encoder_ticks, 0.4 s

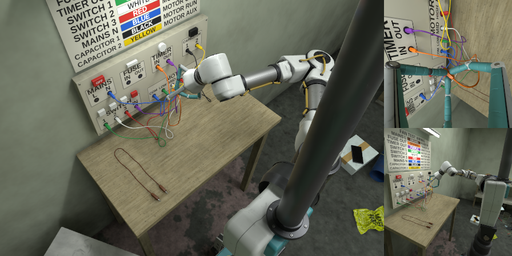R joints 96 61 -83 137 61 -80 -77, 607 -174 227, 62 12 -78, -73 46 -51, 9, tips 0 -8 166, 11 5 166, -11 6 166. Torso joints 287. Base. Camera -17 295 1036, 44 -41 -80, -66 -75 1
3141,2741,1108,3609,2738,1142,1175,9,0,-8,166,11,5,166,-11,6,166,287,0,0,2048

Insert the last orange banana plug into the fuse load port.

3135,2606,1034,3473,2530,1207,1047,0,0,-8,166,-1,4,160,1,4,160,284,0,0,2048
